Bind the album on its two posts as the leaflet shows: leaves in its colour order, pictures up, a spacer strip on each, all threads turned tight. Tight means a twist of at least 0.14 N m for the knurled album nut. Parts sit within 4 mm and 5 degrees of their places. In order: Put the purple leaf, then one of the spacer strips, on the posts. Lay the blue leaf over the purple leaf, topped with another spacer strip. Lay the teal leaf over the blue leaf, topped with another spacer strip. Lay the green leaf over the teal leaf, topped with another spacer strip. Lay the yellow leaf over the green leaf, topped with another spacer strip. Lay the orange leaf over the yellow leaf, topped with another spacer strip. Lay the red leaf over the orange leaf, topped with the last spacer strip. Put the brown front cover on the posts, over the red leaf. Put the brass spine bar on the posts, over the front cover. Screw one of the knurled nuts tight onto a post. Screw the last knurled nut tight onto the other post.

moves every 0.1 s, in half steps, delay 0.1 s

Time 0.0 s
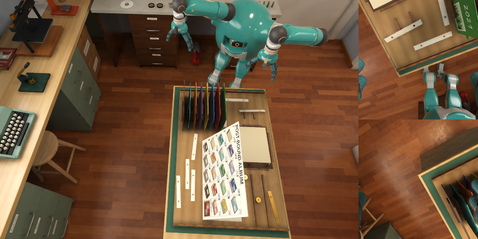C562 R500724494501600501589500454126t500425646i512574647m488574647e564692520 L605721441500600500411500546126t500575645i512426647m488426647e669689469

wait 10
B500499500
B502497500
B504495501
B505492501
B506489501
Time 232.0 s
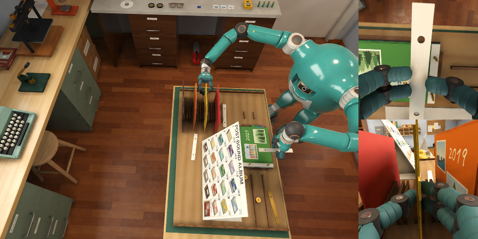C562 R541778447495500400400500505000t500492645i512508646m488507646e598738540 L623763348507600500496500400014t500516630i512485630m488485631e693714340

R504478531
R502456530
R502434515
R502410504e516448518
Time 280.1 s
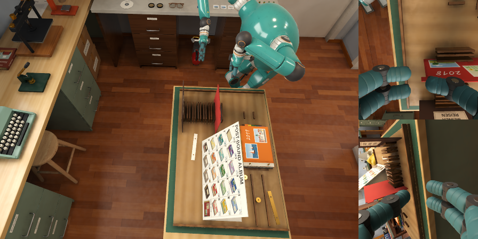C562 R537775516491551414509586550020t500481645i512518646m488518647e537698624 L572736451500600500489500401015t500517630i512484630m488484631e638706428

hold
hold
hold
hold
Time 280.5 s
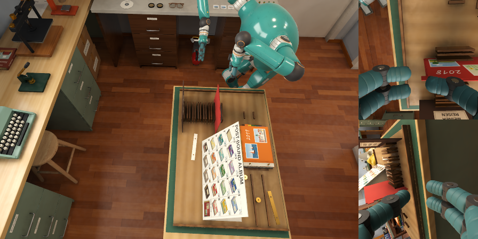C562 R537775516491551414508586550020t500481645i512518646m488518647e537698624 L573736451500600500489500401015t500517630i512484630m488484631e638706428

B502500500
B509499499
B519497498
B531495498
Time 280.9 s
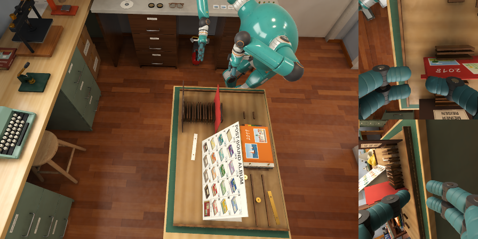C562 R534774516490550414508586550020t500481645i512518646m488518647e534698623 L570735450499600500489500401015t500517630i512484630m488484631e634706427

B543494497
B552493496
B558491495
B562490495
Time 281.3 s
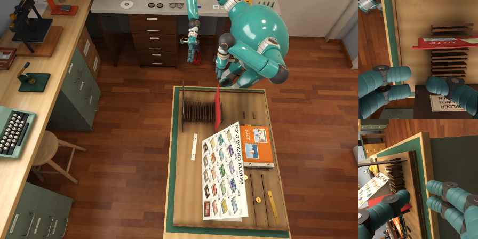C562 R512775512490551414509586550020t500481645i512518646m488518647e514698620 L547736446500600500488500401015t500517630i512484630m488484631e611706423

B565490495
B565491495
B563491495
B559491495
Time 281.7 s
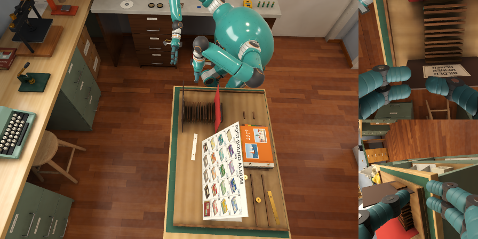C562 R484775507488551415510586550020t500481645i512518646m488518647e487698615 L517736441500600500486500401015t500517630i512484630m488484631e582706417

B553492496
B544494497
B534495497
B523496498
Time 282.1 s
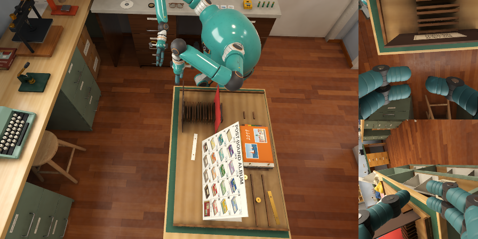C562 R463775504488551415511586550020t500481645i512518646m488518647e468698612 L496736438500600500485500401015t500517630i512484630m488484631e561706413

B512498499
hold
hold
hold
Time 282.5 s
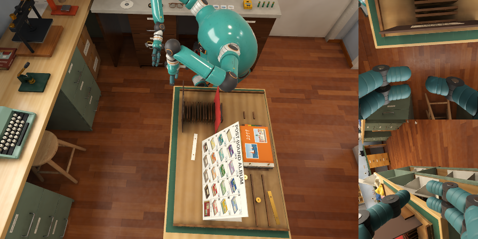C562 R461775504487551415511586549020t500481645i512518646m488518647e465698612 L493736437500600500485500401015t500517630i512484630m488484631e557706412

hold
hold
hold
hold
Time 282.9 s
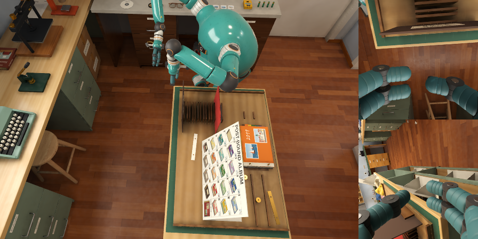C562 R461775504487551415511586549020t500481645i512518646m488518647e465698612 L493736437500600500485500401015t500517630i512484630m488484631e558706412

L516500477503484500500t500495500i500505500m500505500
L532500451507468501500
L550500426511450502500i500505500m500505500
L560500409514438502500t500496500i500505500m500506500
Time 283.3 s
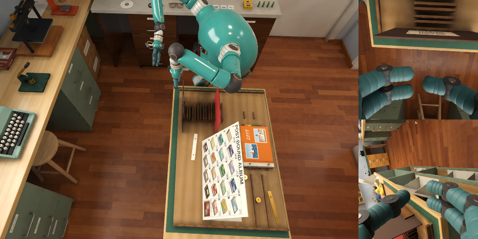C562 R461775504487550415511586549020t500481645i512518646m488518647e465698612 L499736428499600505507505400007t500512630i512488630m488489631e566709410

L563508397516430504500t500497500i500505500m500505500
L558522396514428505500t500497500i500505500m500506500
L547540396512428508500t500496500i500505500
L536554400512430511500t500496500
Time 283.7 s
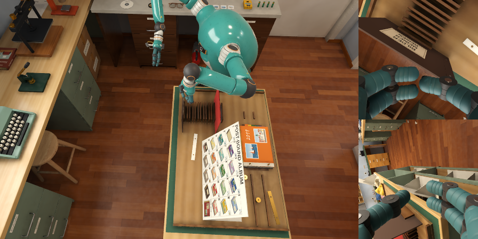C562 R461775504487550415511586549020t500481645i512518646m488518647e465698612 L512740406489599513555517418000t500509630i512494631m488495631e584715408

L529564401510430512500t500499499i500501499m500502499
L526570401508430512500t500498498i500502499m500503498
L526570404508432512500t500498498i500503499m500503498e551524509
L524572410508436512500
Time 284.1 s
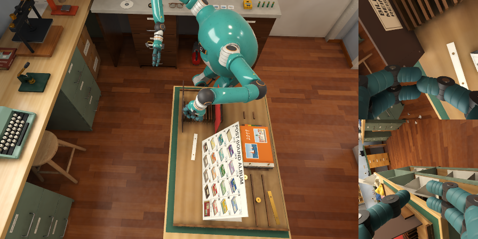C562 R461775504487550415511586549020t500481645i512518646m488518647e465698612 L517755385474596511586528458000t500507629i512496630m488497630e597720410

L517582429506448511500t500498499i500502499
L514594447504462507500t500499500i500500499m500501500
L508604474502478504500
L503608491
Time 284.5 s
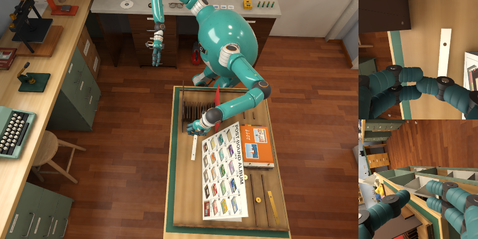C562 R461775504487551415511586549020t500481645i512518646m488518647e465698612 L520775373466594505593534486000t500507629i512496630m488497630e602721411

L501592499i500501500
L500566500i500501500e496508496
L499534501500500500500
L499510501
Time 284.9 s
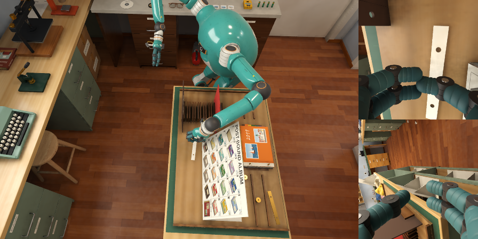C562 R461775504487551415511586549020t500481645i512518646m488518647e465698612 L520789373466594505593534486000t500507629i512496630m488497630e601722411

hold
hold
L488506483500498500500
L478512468
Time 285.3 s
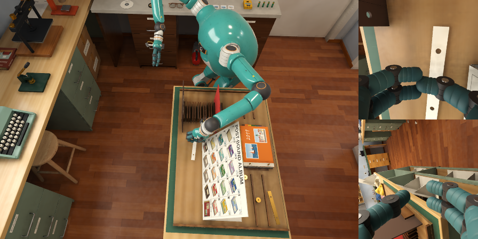C562 R461775504487550415511586549020t500481645i512518646m488518647e465698612 L519790372466594505593534487000t500507629i512496630m488497630e600722410

L481516474500498500500
L490518485499498501500
L497520494
L500522500
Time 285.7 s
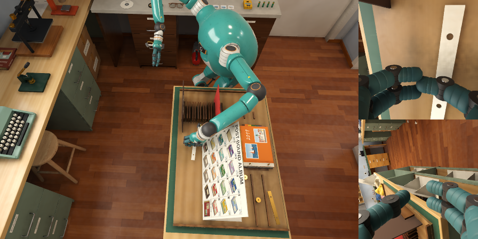C562 R461775504487551415511586549020t500481645i512518646m488518647e465698612 L517794368466594504593535488000t500507629i512496630m488497630e594722409

L499522501
L500520500
L500512500
hold
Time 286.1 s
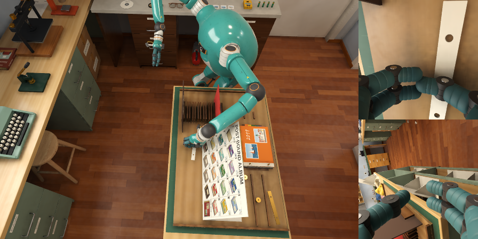C562 R461775504487550415511586549020t500481645i512518646m488518647e465698612 L516797368466594504593535488000t500506629i512496630m488497630e594722409

hold
L492506500
L485506502
L485506502
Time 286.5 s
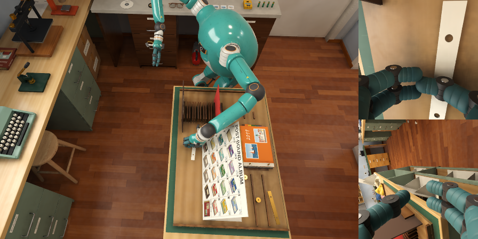C562 R461775504487550415511586549020t500481645i512518646m488518647e465698612 L515797368466594504593534488000t500506629i512496630m488497630e592722408

L493502502501500499500
L499492501
L503478500500500494500
L514474499498500479500t500502500i500497500m500497500
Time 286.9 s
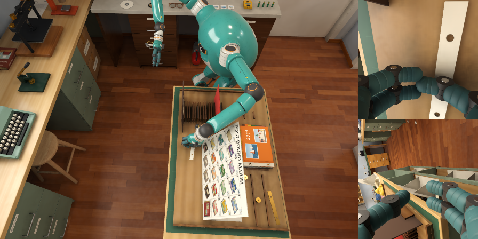C562 R461775504487551415511586550020t500481645i512518646m488518647e465698612 L515795368468595504594532488000t500506629i512496630m488497630e592721408

L523480499496500463500t500508501i500491501m500490500
L525488499494500456500t500512501i500488501m500489500
L524490501494500459500i500488500m500488500
L517494499496500475500t500506500i500492500
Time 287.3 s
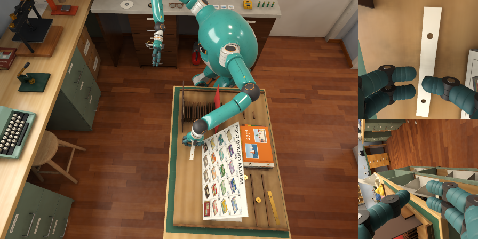C562 R461775504487551415511586549020t500481645i512518646m488518647e465698612 L521792368496600501599504487013t500516630i512486631m488487630e585720407

hold
hold
hold
L497516500
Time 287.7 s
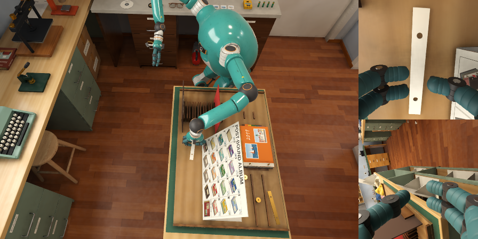C562 R461775504487551415511586549020t500481645i512518646m488518647e465698612 L522792368500600500599500487020t500519630i512482631m488482630e584720407

L496528502
L499530501
L499524501
L500520500
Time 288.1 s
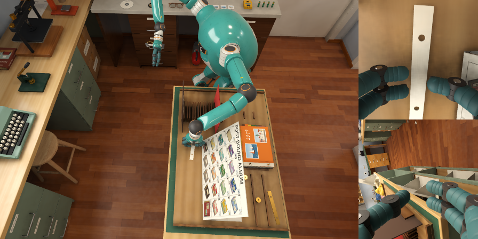C562 R461775504487551415511586549020t500481645i512518646m488518647e465698612 L521797368500600500599500487020t500519630i512482631m488482630e582721407

L501518501
L500512500
hold
L500506500500502500500t500501501
Lt500494501i500505501m500504501
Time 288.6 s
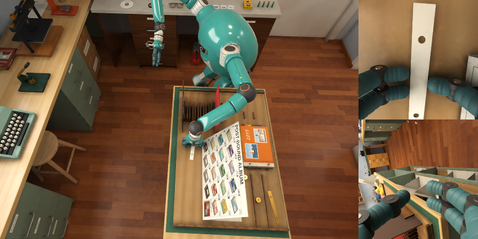C562 R461775504487550415511586549020t500481645i512518646m488518647e465698612 L521799368500600500599500487019t500519629i512482630m488482630e582721406

hold
Lt500495500m500504500
Lt500501500i500501500m500501500
Lt500499498i500502498m500502498
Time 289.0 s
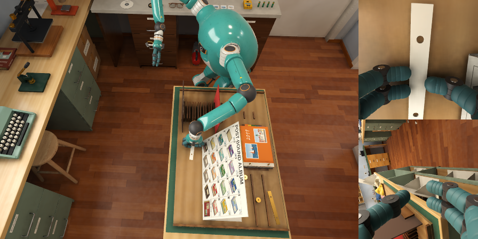C562 R461775504487550415511586549020t500481645i512518646m488518647e465698612 L521799368499600500599501487015t500516630i512484631m488484631e582721406

Lt500498498i500503498
Lm500502499
hold
L503502500
L503494500
L500486500
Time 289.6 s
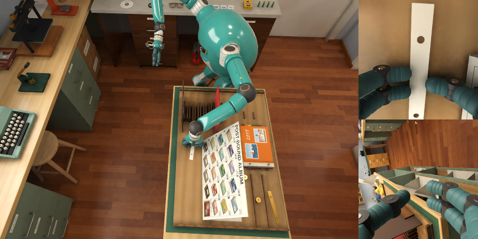C562 R461775504487551415511586549020t500481645i512518646m488518647e465698612 L521799368500600500599500487014t500516629i512485630m488485630e582721406

L500478500
L500472500
L500468500
L500472500
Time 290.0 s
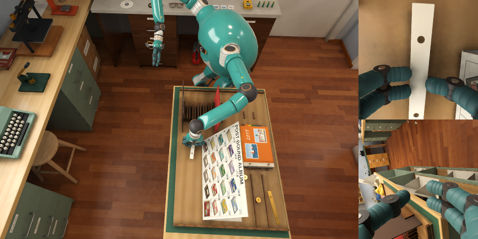C562 R461775504487550415511586549020t500481645i512518646m488518647e465698612 L521793368500600500599500487014t500516629i512485630m488485630e583720407

hold
Lt500497499
hold
L500500500
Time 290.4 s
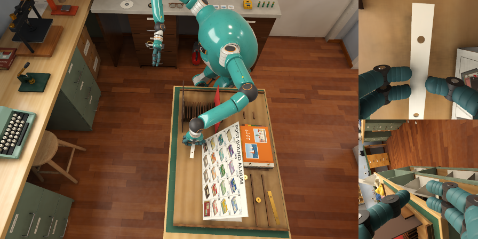C562 R461775504487551415511586549020t500481645i512518646m488518647e465698612 L521792368500600500599500487014t500516629i512485630m488485630e584720407

L500494500
L500484500
L500472500
L500462500
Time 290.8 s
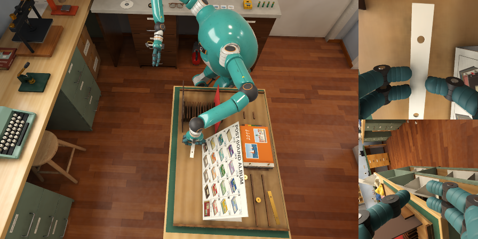C562 R461775504487551415511586549020t500481645i512518646m488518647e465698612 L521788368500600500599500487014t500516629i512485630m488485630e584720407

L499450499
L499438499
L500434500
L500438500
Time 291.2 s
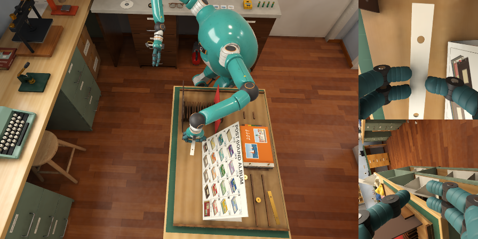C562 R461775504487550415511586549020t500481645i512518646m488518647e465698612 L521776368500600500599500487014t500516629i512485630m488485630e585719407

L499446501499506499500
L496454504499514499500
L493460507500524500500
L490468510500532500500
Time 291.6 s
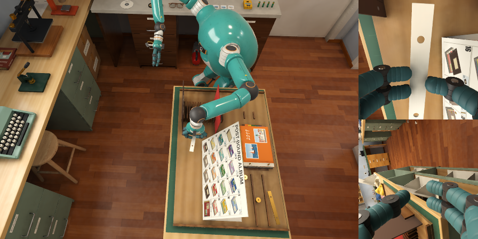C562 R461775504487551415511586549020t500481645i512518646m488518647e465698612 L520765369500600500597500477014t500516629i512485630m488485630e584718407

L489472512500540500500
L488476513501548499500
L486478515501554499500
L484480518500560500500
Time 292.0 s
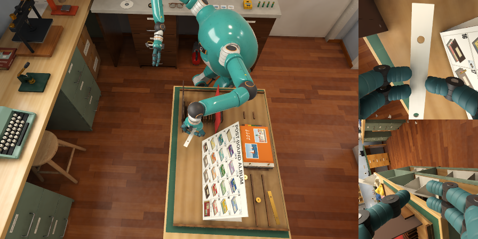C562 R461775504487551415511586549020t500481645i512518646m488518647e465698612 L518760372500600500584500445014t500516629i512485630m488485630e581717407

L484480520500562500500
L484480520500564500500
L484482518500564500500
L484482518500564500500
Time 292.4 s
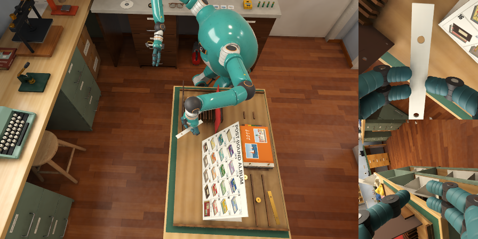C562 R461775504487551415511586549020t500481645i512518646m488518647e465698612 L514756376500600500549500413014t500516629i512485630m488485630e579716407

L484482518500564500500e490488505
L484482520500564500500
L484480520500564500500
L485482519500564500500
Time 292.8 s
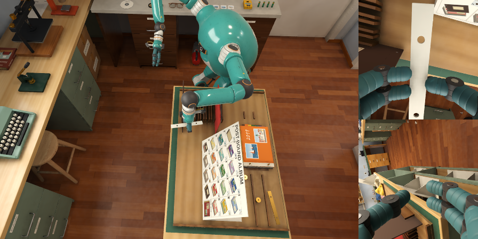C562 R461775504487551415511586549020t500481645i512518646m488518647e465698612 L511752380500600500504500400014t500516629i512485630m488485630e576714408

L484482518500564500500
L484482518500564500500
L484482518500564500500
L484482518500564500500
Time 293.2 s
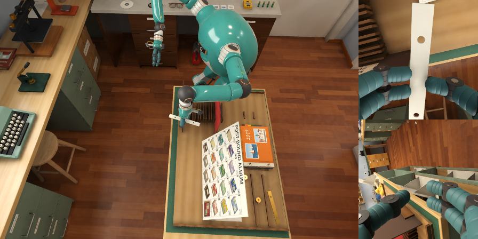C562 R461775504487551415511586549020t500481645i512518646m488518647e465698612 L507748384500600500458500409014t500516629i512485630m488485630e573713408

L485482519500564500500
L485482519500564500500
L484482520500564500500
L482482519500564500500e485488505
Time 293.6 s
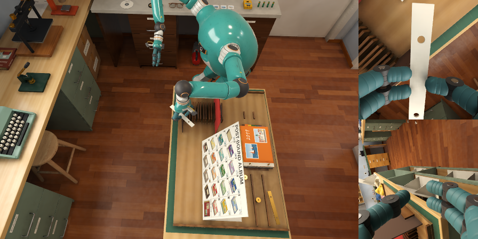C562 R461775504487551415511586549020t500481645i512518646m488518647e465698612 L504744388501600500421501439014t500516629i512485630m488485630e570712408

L484482518500564500500e486486506
L485480519500564500500
L489486515500550500500
L493492507500524500500
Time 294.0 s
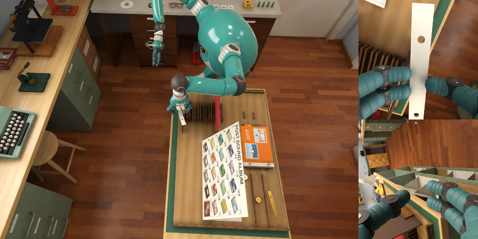C562 R461775504487551415511586549020t500481645i512518646m488518647e465698612 L501740392501600500402501479014t500516629i512485630m488485630e567710409

L499498501500506500500
hold
hold
L493494507500526500500
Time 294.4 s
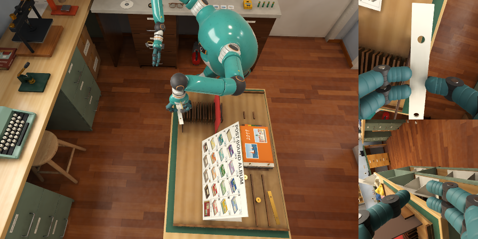C562 R461775504487551415511586549020t500481645i512518646m488518647e465698612 L501740392501600500402501482014t500516629i512485630m488485630e567710409

L488488516500552500500
L487486523500564500500
L488488524500564500500
L491492524500564500500
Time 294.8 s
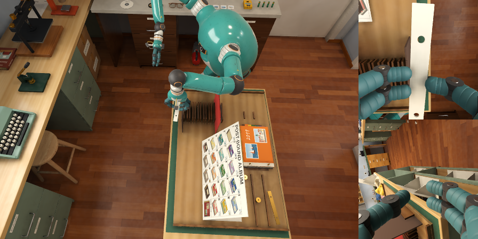C562 R461775504487551415511586549020t500481645i512518646m488518647e465698612 L498737396501600500403501524014t500516629i512485630m488485630e564709410

L492494526500564500500
L494496527500564500500t500496498i500502500
L495496528500564500500e499494501
L497498530500564500500e503492503
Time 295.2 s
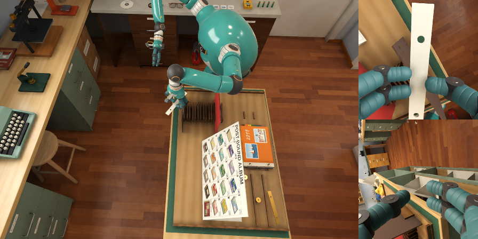C562 R461775504487551415511586550020t500481645i512518646m488518647e465698612 L497736402501600499425501566014t500516629i512485631m488485630e564709410

L498498531501564501500
L498500531503564500500
L497502530501564499500
L497500530500564500500
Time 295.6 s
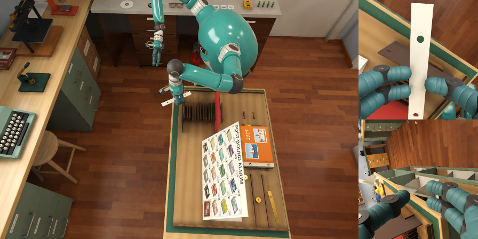C562 R461775504487551415511586550020t500481645i512518646m488518647e465698612 L496736409501600500465500594014t500516629i512485631m488484631e564708410

L498500531500564500500
L498500531500564500500
L497500530500564500500
L495500531501564501500
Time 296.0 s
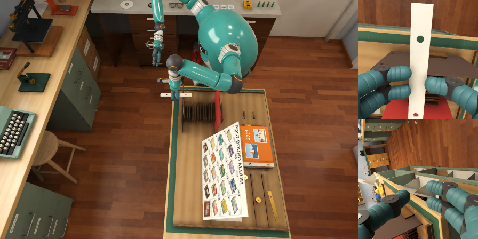C562 R461775504487551415511586549020t500481645i512518646m488518647e465698612 L496736415500600499512501599014t500516629i512485631m488484631e563708410

L498500531503564500500e497494503
L498500531501562499500
L498500531500564500500
L497502530500564500500
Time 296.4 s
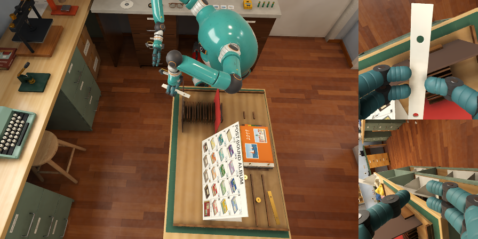C562 R461775504487551415511586549020t500481645i512518646m488518647e465698612 L495736422500600500556500583014t500516629i512485631m488484631e562708411

L497500530500564500500
L498500531500564500500
L498500531500564500500
L497500530501562499500e492494503
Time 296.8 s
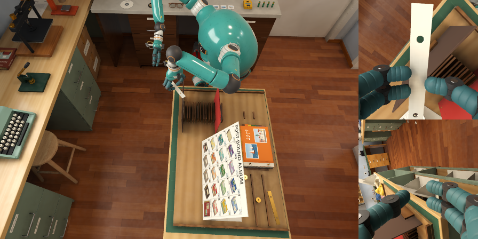C562 R461775504487551415511586549020t500481645i512518646m488518647e465698612 L494736429500600499588500547014t500516629i512485631m488484631e560708411

L497500530501560499500e493492504
L498500526501556501500
L498500523501550501500
L498498520500540500500
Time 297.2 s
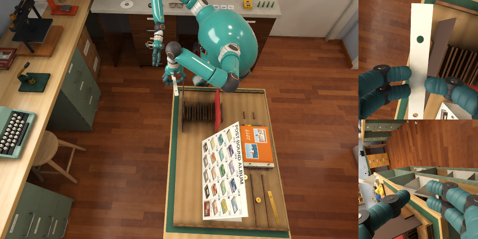C562 R461775504487551415511586549020t500481645i512518646m488518647e465698612 L494736434500600500600500507014t500516629i512485631m488484631e558707412

L499500516500532500500
L500500511500524500500
L499500507500516500500
L499500504500508500500
